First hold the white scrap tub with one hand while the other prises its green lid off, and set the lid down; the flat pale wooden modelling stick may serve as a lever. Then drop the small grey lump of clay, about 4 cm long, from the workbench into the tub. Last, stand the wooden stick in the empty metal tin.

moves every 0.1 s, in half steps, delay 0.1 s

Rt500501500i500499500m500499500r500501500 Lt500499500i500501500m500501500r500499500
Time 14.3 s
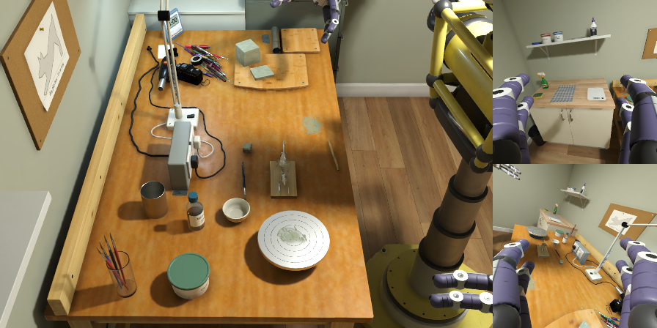C546 R542763702451507413419460543202t529383735i529616735m471616735r471384735e677686768 L593723359402507483484513598202t529617735i529383734m471383734r471617734e711829389

R496500488t500512500i500488500m500488500r500512500 L491498507500502500500t500488500i500512500m500512500r500488500
R488502469500504498500 L474494519500504500500i500512500m500512500r500488500
R479504446501506494500t500510499i500489499m500489499r500511499 L458492532502506500500t500490500i500511500m500511500r500489500
R476506426501508492500t500506499i500490499m500490499r500510499 L443490544502510500500t500494500i500511500m500511500r500489500
R473508413503510492500t500505500i500489500m500489500r500511500 L432490551502512500500t500495500i500511500m500511500r500489500
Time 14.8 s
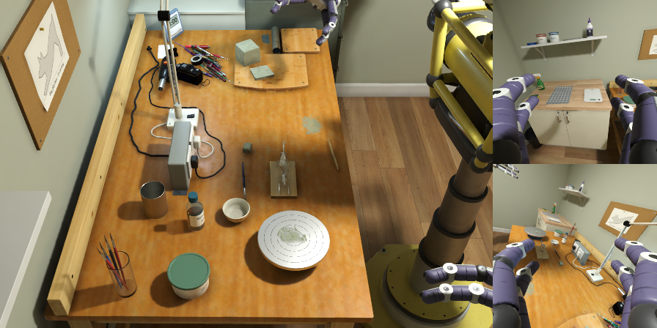C546 R539764694449508414419463545180t529397734i529602735m471602735r471398735e676686768 L586722364401507486487512598181t529604735i529397735m471397735r471603735e709827386

R469508401503510492500t500506500i500488500m500488500r500512500 L423488560502514500500t500494500i500511500m500511500r500489500
R466508395503512490500t500508500i500488500m500488500r500512500 L418490565502514500500t500493500i500511500m500511500r500489500
R466508393503512490500t500508500i500488500m500488500r500512500e482530514 L416494567502516500500t500492500i500511500m500511500r500489500
R470508393503512490500t500508500i500495500m500495500r500505500e477546521 L418500565502516502500t500492500i500510500m500510500r500490500
R468510395503512490500t500508500i500495500m500495500r500505500e469560526 L418506565502516502500t500492500i500504500m500504500r500496500
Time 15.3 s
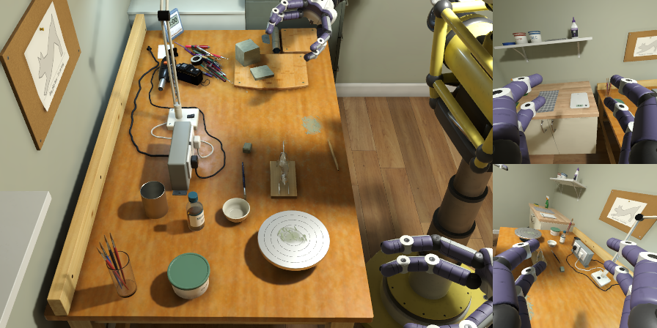C546 R529766666442514420420469552150t529408734i529584734m471584734r471416734e671690771 L564720381400510498499510600152t529592735i529415735m471415735r471585735e703817377

R458512407503512490500t500509500 L420512565502516502500t500491500i500503500m500503500r500497500
R440514413503512490500t500501501i500492501m500492501r500508501 L418520567502516502500t500499500i500501500m500501500r500499500
R441512433501510492500t500514501i500474500m500474500r500526500 L433520555502514502500t500494500i500517500m500517500r500483500
R460508453501506494500t500502500i500496500m500496500r500504500 L455518538502510504500t500496500i500501500m500501500r500499500
R473502465501504496500t500517499i500484499m500484499r500516499 L471514526501508504500t500487500i500515500m500515500r500485500
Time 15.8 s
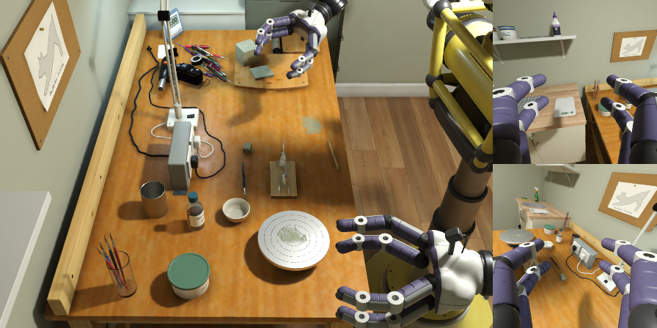C546 R515770644437521425423475558119t529422735i529567735m471567735r471433735e655713778 L543724398401510510511508599131t529583735i529426735m471426735r471574735e695810372

R474504467500506498500t500496500i500515500m500515500r500485500 L471516524500508502500t500499500i500492500m500492500r500508500
R472506467500506498500t500496500 L467516524502508500500
R470506455499504496500 L469516528502508500500e479508507
R464506440501506494500 L466522531502508500500e477512509
R459506437501506494500 L457530530502506500500e479512509
